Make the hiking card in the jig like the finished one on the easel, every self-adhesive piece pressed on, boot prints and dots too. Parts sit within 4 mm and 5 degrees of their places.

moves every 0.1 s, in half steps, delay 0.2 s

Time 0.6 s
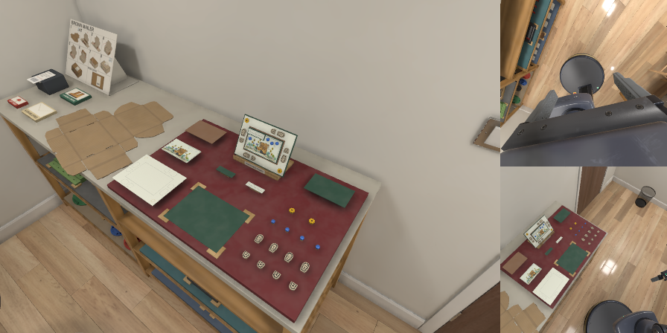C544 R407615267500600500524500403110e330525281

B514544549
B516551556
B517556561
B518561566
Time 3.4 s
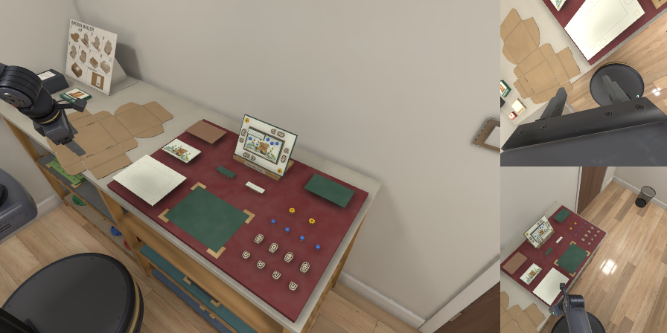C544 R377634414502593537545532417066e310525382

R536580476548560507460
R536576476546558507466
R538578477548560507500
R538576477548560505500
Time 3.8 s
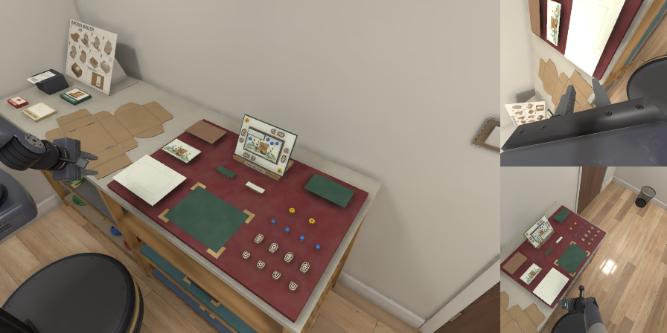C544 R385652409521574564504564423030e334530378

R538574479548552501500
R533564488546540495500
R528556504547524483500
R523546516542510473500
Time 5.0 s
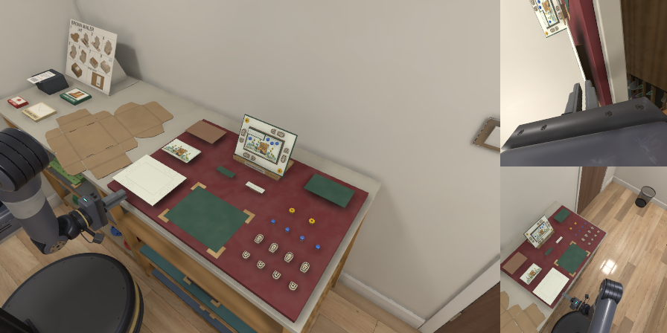C544 R397679407559514580492599489009e388591352

hold
R504502502502500498500
R508504507504500496500
R511506513506500494500
R515506517507500492500
R517506519509500493500
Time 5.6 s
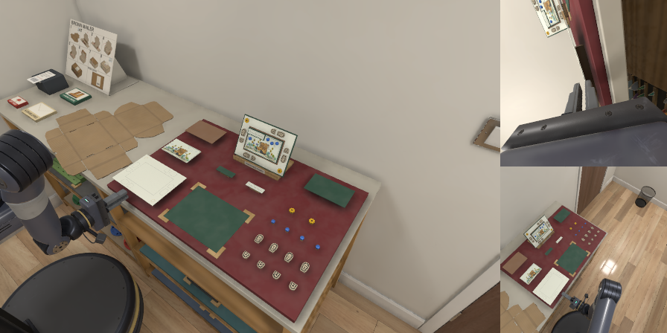C544 R399680408559511580494599491009e389593353

R515502519509502493500
R511500515508502495500
R505500510
R502500504502500498500
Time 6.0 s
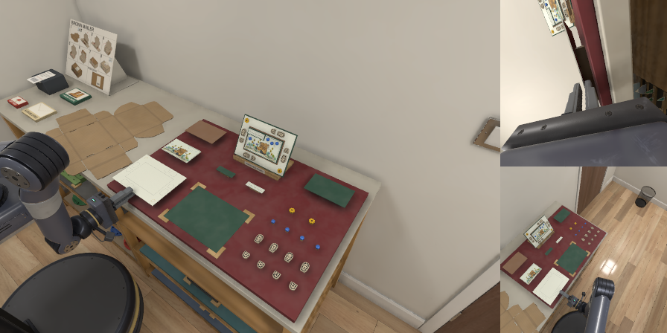C544 R402681412560503580499600497009e392598358

hold
hold
R500498500500500500491
hold
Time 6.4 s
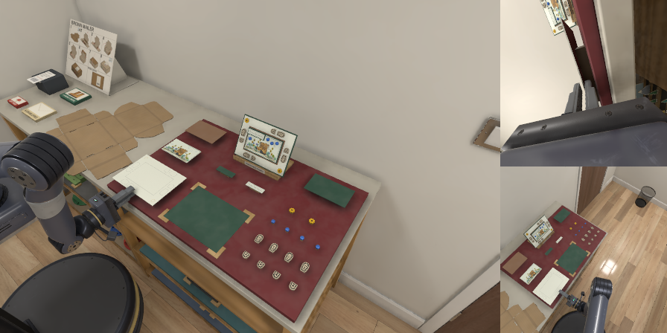C544 R403681413560501580500600499009e393600360

hold
hold
hold
hold
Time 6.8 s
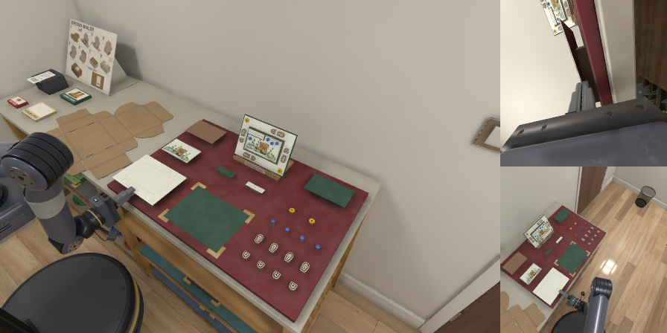C544 R403681413560501580500600499001e393600360

R496492498
R492484493498500502500
R483482481
R472482466496500502500
R472486464
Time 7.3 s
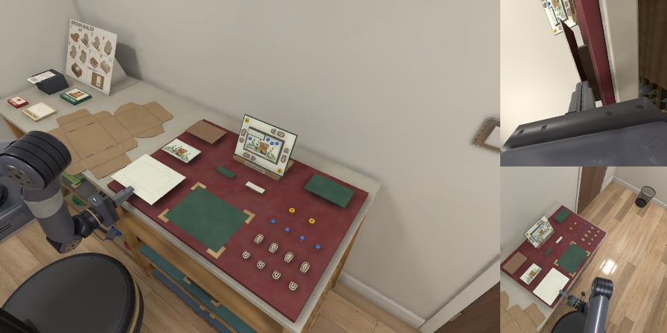C544 R402679412560502580499600498001e392598359

R478492472498498502500
R489496487
hold
hold
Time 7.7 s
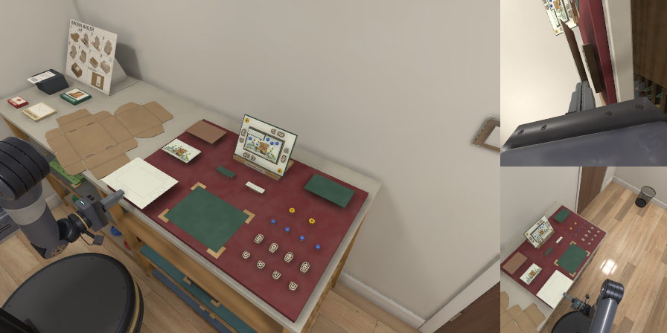C544 R397677405559504580498600496001e388594349

B500499500
B501493500
B502482500
B503470500
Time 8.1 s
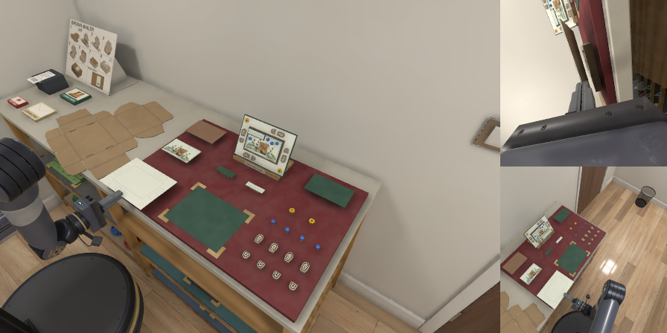C544 R397676405559505581498600496001e387594348

B505458500
B506449501
B507443501
B507440500
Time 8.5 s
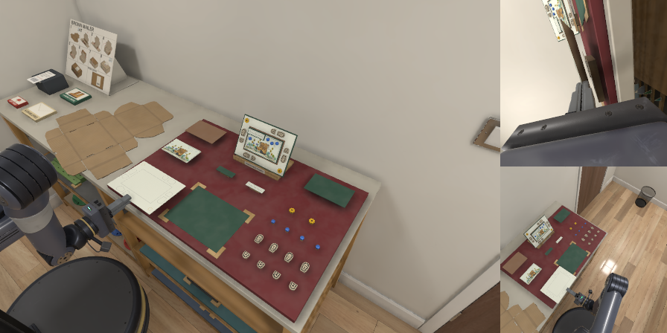C544 R407676399559505581498600496001e398594342

B507439500
B507440501
B507444501
B506452500
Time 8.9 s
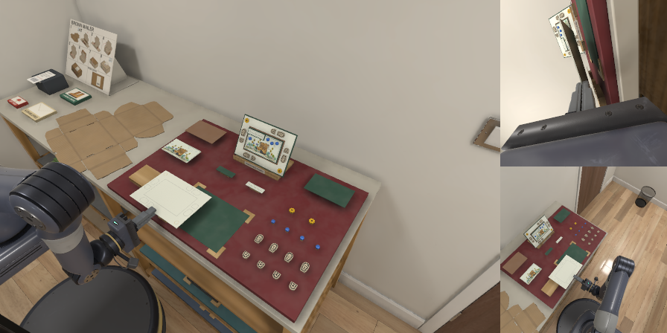C544 R430676386559505581498600496001e421594329

B504461500
B503472500
B502485500
hold
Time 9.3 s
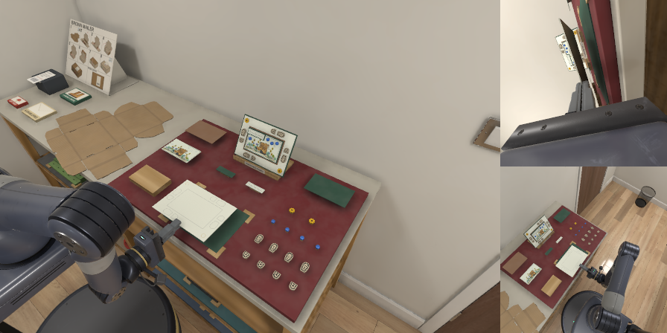C544 R450677376559505581498600496001e440594319

hold
hold
R500500498
hold
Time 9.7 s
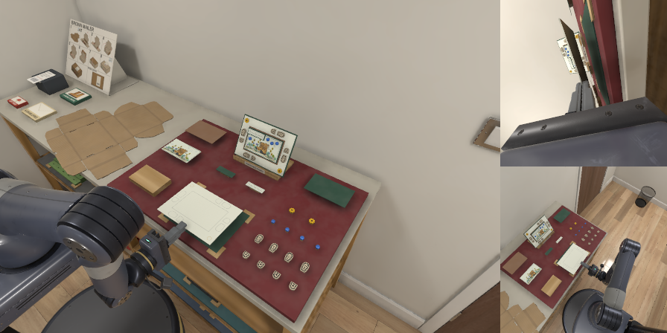C544 R453676374559505581498600496001e443594317

hold
hold
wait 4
R502506496496500502500
R504514494494502506500
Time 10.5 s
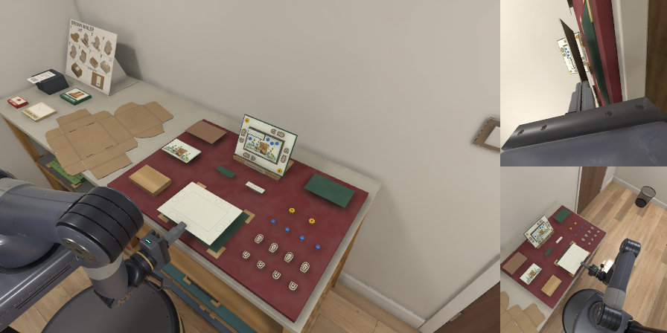C544 R453676374559505581498600496001e443594317

R507516492492502505500
R507514492492502505500
R504510496494500504500
R500506500
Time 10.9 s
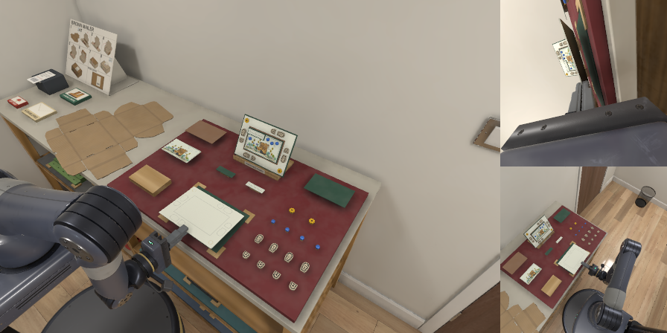C544 R454679372559511580494599491001e443593316

hold
R500502500500500500510
R500500500500500502508
R500496502498500502516
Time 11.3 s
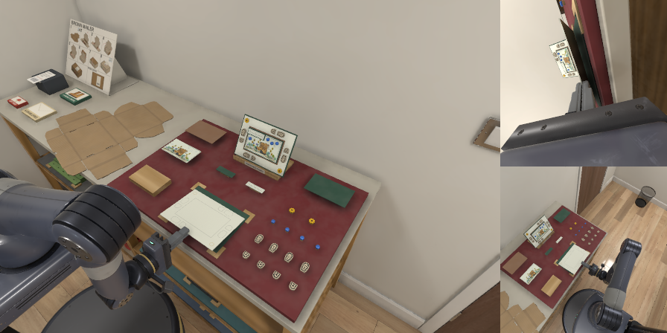C544 R454681372559513580493599489001e443592316

R500490502498500502500
R500486502496500502521
R500486504494500504500
R500486504494500506517
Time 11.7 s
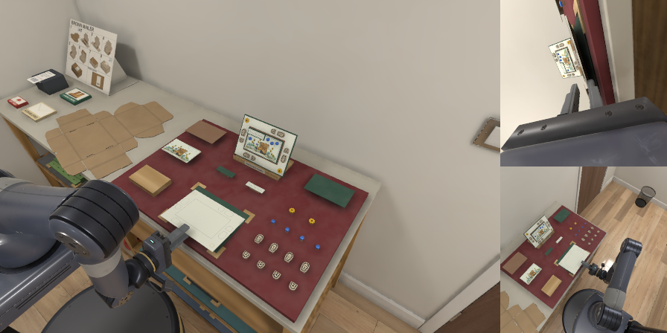C544 R455680372559515580491599487023e442590317

R502486504491500507500
R502488504487500509516
R504488506485500511500
R504488506483500513516
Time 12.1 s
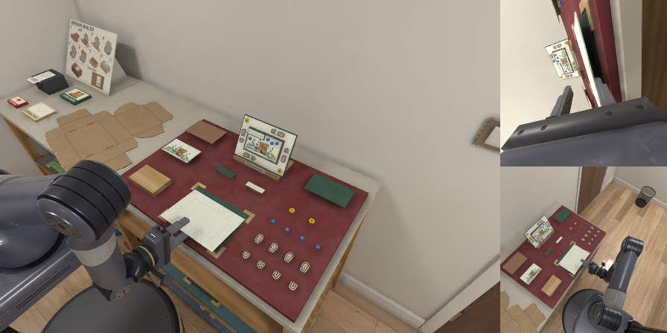C544 R455677373558523578487597481049e441583320

R505490508479500517500
R507494511475500518500
R505500510473502520500
R503508508471502520500
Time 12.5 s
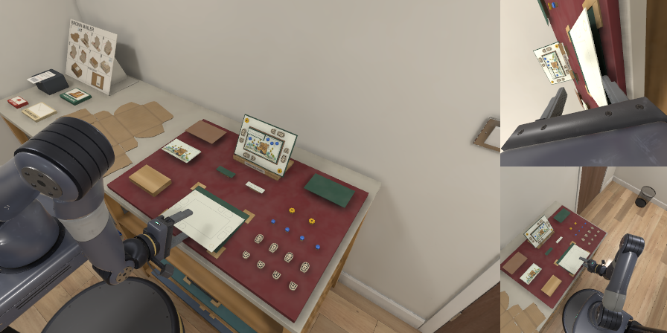C544 R456674375554540574476591467070e436569327

R506512506471500520500
R506512506470500522500
R504512506470500522500
R504512506468500524500
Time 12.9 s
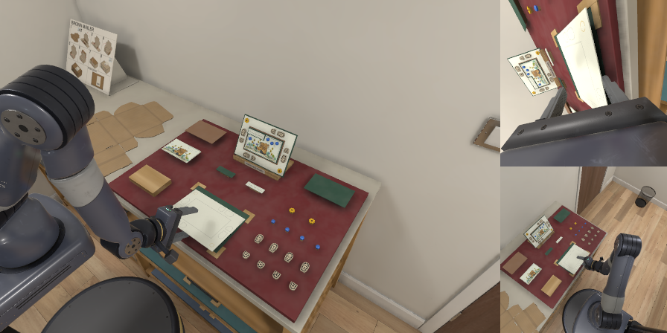C544 R458676377546563562463577449070e429556340

R504514504468500524500
R504514504470500522500
R502512502475500518500
R502508502477500516500
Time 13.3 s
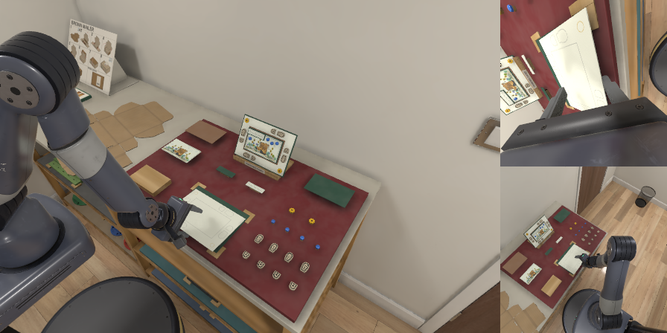C544 R458680378533583545450555433070e422548351

R502508502479500517500
R504508502479500515500
R502508502479502515500
R500508502481502515500
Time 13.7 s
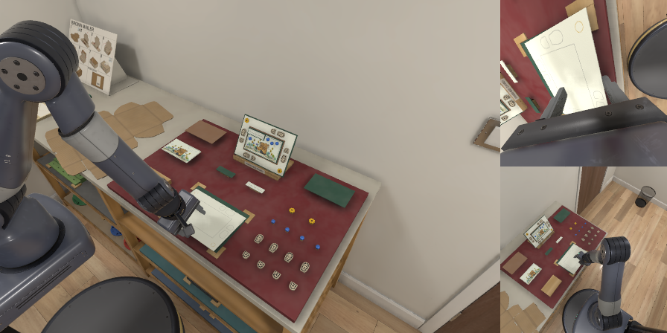C544 R459682379521593529445536425070e420547358

R500508502483500513500
R498506500487500509500
R498502498
R498500498498500502500
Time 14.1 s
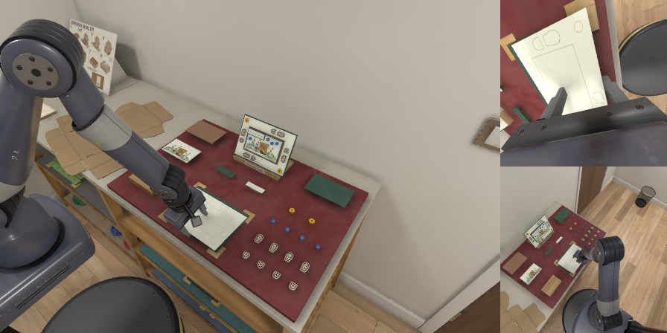C544 R460684379512598516442520421070e420548363

hold
hold
hold
hold
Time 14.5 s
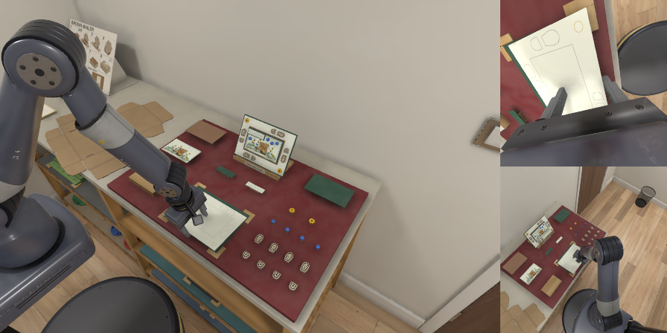C544 R459684379511598514442517421070e421548364

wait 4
R498498498
hold
hold
hold
R498504502494500504500
R498508502487500509500
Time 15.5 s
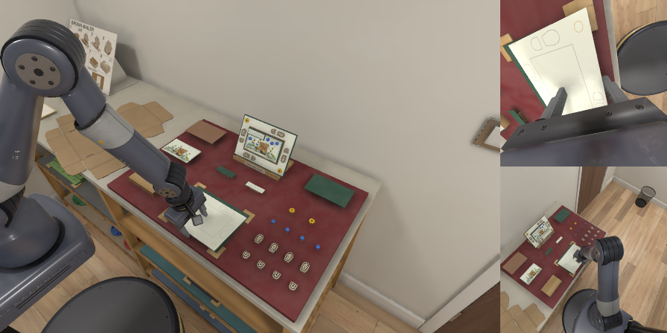C544 R459684379511598514442517421070e420548364

R502508504489500507500
R504504504494500506500
R502502502496500504500
R502500504496500502500
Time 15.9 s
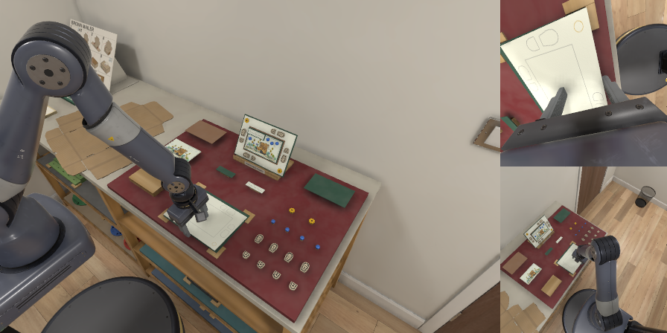C544 R460685380506600507441509420070e422550366

R500500504496500502500
R500500502498500502500
R500500500496500506500
R500500500491500507500
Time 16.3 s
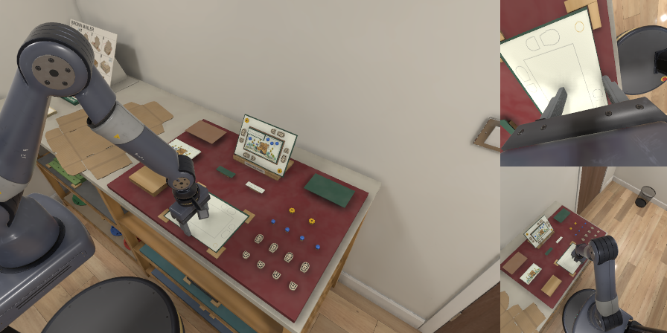C544 R460685380504600504441505420070e422551368

R500502500
R498506498
R498506498
R498508498
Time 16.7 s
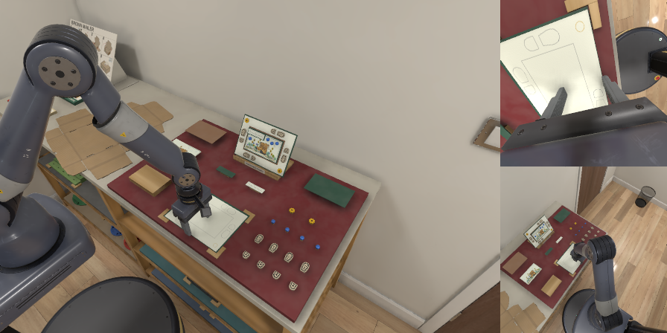C544 R460686380500600500441500420070e423552369

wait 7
R498496498
R498484498
R500474500
R500470504
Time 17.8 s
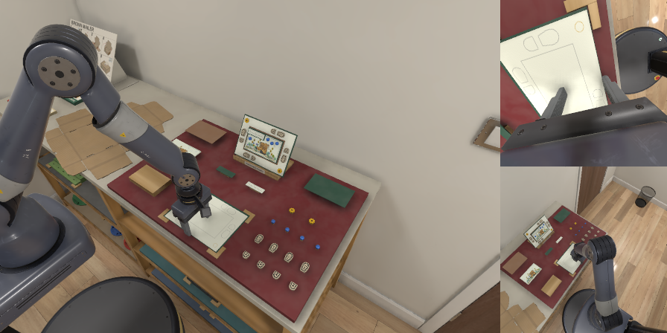C544 R460685380500600500441500420070e423552369

R497466518
R493466536500500500535
R493476572
R489490605
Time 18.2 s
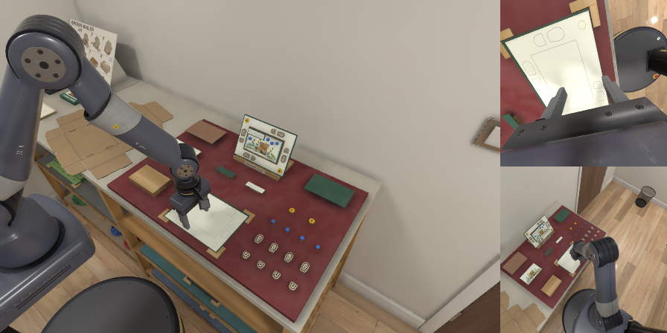C544 R460679383500600500441500420071e419548369

R485498621
R485498623
R485498623
R485496623
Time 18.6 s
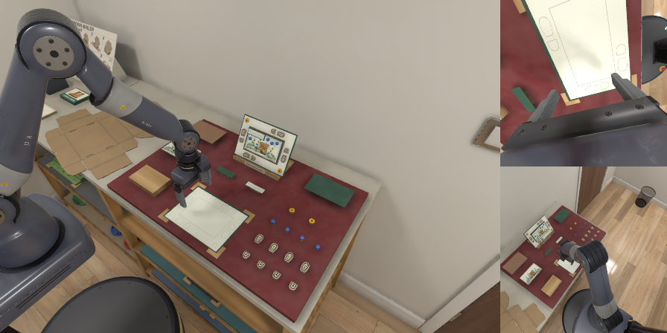C544 R457676406500600499440500420105e415548380

R487496623
R487498623
R487498623
R489496624
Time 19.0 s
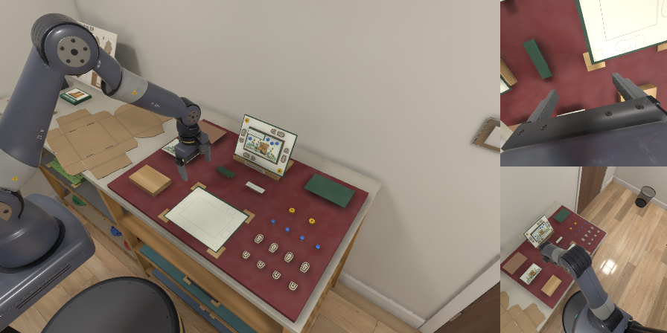C544 R454676434500600499440500420105e411554394

R495498622
R499500622
R503500623
R506498621
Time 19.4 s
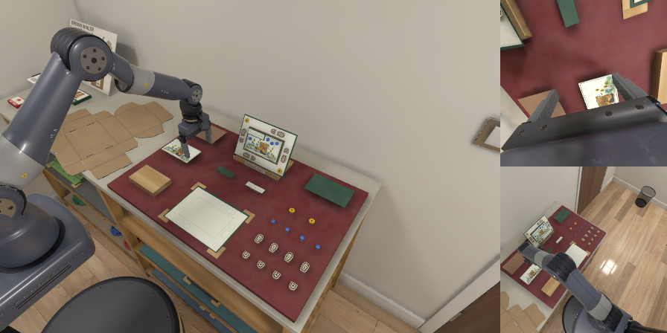C544 R453675462500600499440499420105e409565408

R506500611
R505504595
R504510562
R502514530
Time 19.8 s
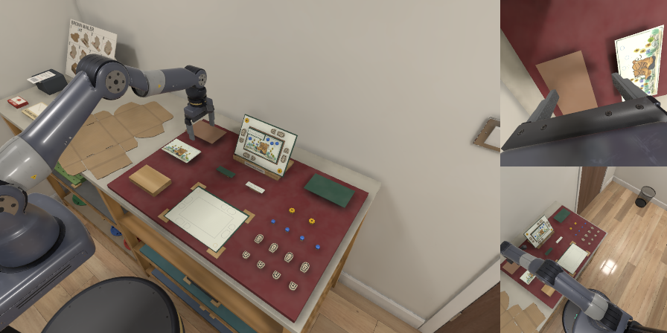C544 R453676487500600499441499420105e409584421

R501508508
hold
hold
hold
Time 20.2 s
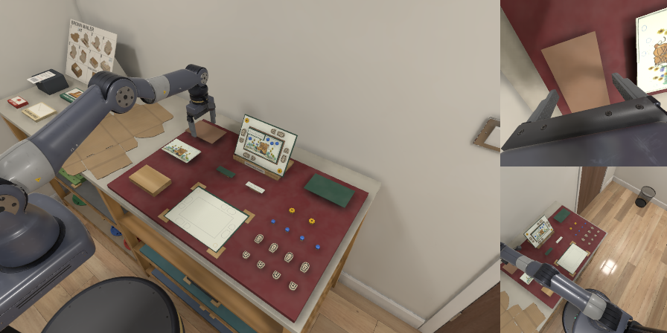C544 R453679494500600499440500420105e409597425

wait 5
R500498498
hold
R500498498
hold
hold
R504506498
R508512499
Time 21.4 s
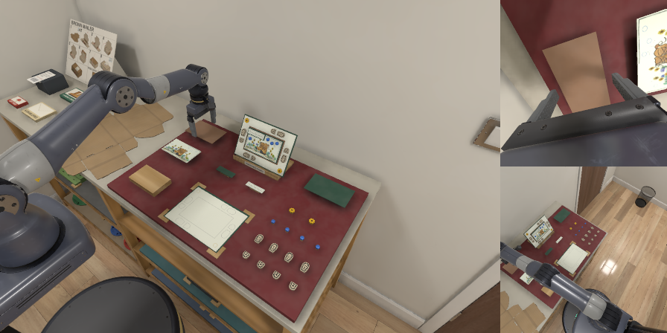C544 R454678494500600500440500420105e409597425

R506514498
R502510498
R500506498
hold
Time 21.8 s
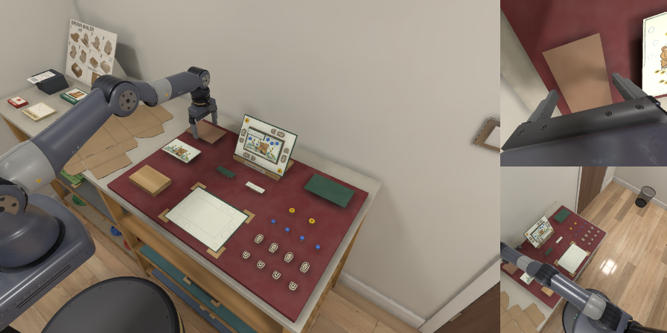C544 R455681494500600500440500420105e410600425

hold
R498500498500500500484
hold
hold
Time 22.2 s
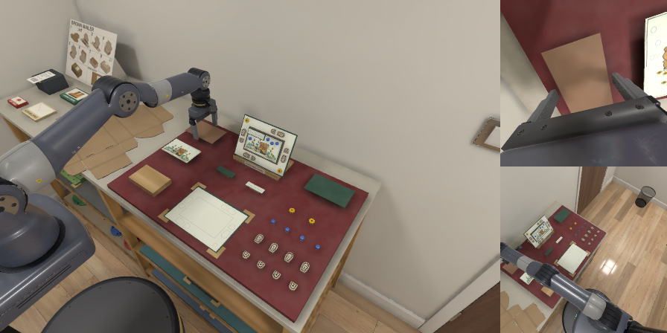C544 R455682494500600500440500420105e410601425

hold
R500498498500500500496
hold
hold
R500488498
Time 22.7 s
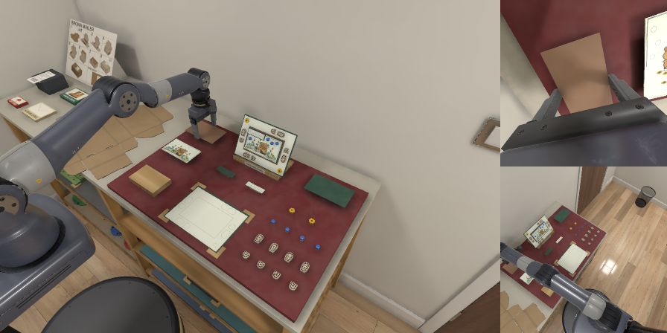C544 R455682494500600499440500420091e410601426

R499478492
R494474466
R491476435
R487482407
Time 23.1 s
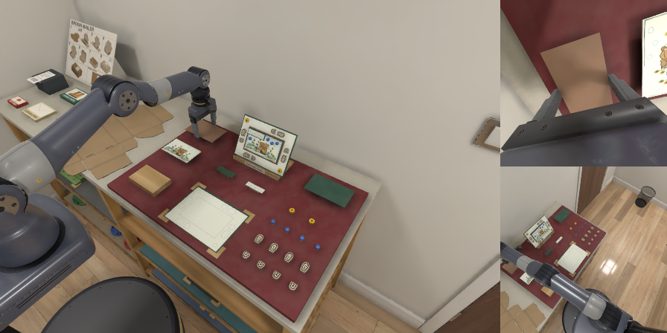C544 R455680493500600499441500420091e410599425

R484490389500500500500
R483494376
R485496373
R495498373
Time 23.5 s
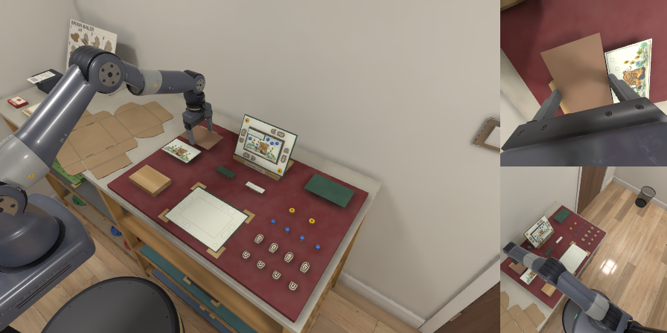C544 R452676475501600500441501420091e409575416

R509500376
R521500377
R525498377
R527498378
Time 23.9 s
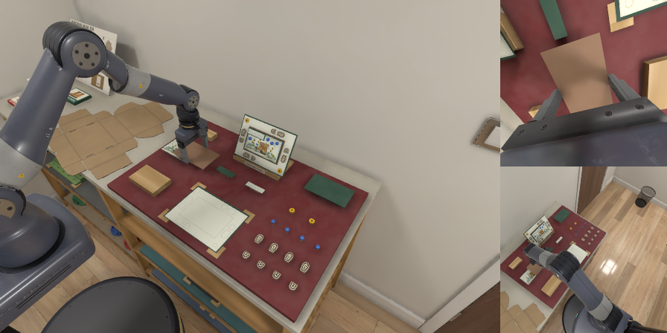C544 R452676448501600500441501420091e409559403

R529500380
R529500380
R526498382
R526498382
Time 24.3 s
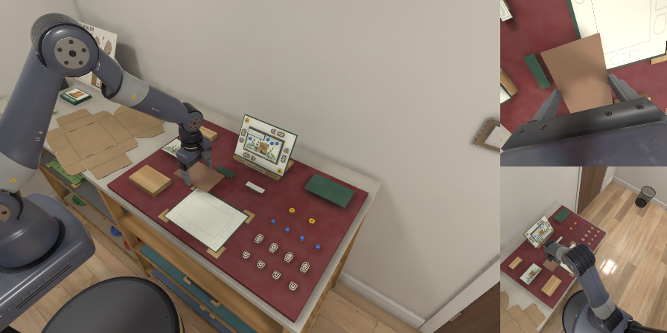C544 R458676421500600500441500420091e414553389

R526502386
R520516415
R512530449
R506532478
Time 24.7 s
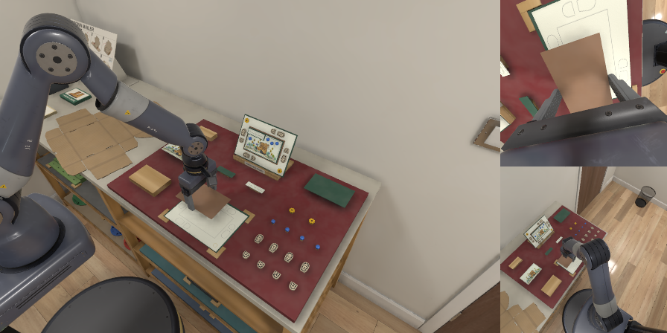C544 R464676396500600500441500420091e418549375

R500526494
R498514500
R498504500
hold
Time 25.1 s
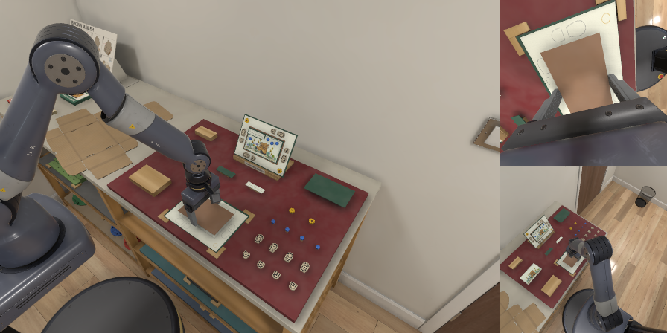C544 R466683389500600500441500419091e423553373

hold
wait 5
R500500502
hold
hold
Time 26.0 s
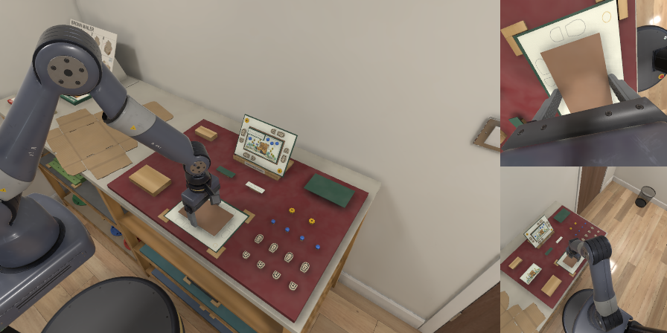C544 R466684389500600500441500420091e423553373

hold
R498502498
R498506498
R498508500
R500506500
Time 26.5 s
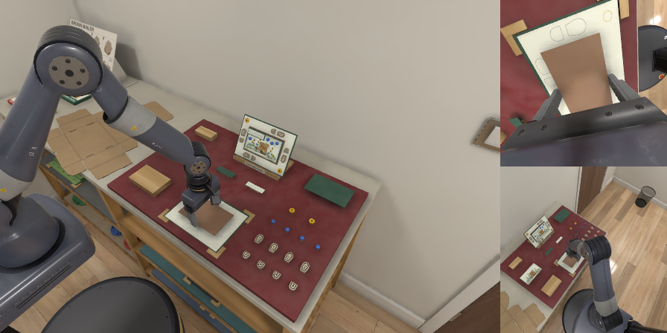C544 R466684389500600500441500420091e423554373

R500504500
hold
R498500500
R498500500500500500510
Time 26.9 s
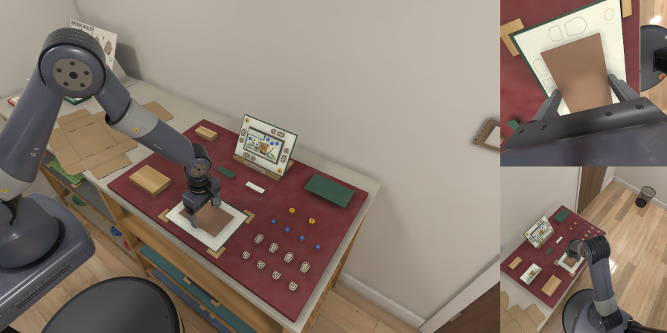C544 R466686389500600500441500420091e424555374

R498500498500500500504
hold
hold
hold
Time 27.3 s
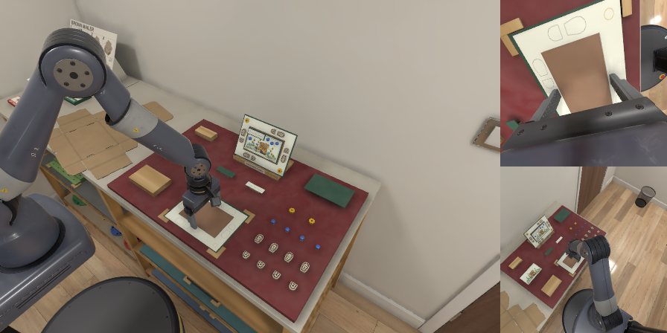C544 R466686389500600500441500420095e424555374

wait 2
R500494500
R498490498
R491488489
R483492479
R474496466
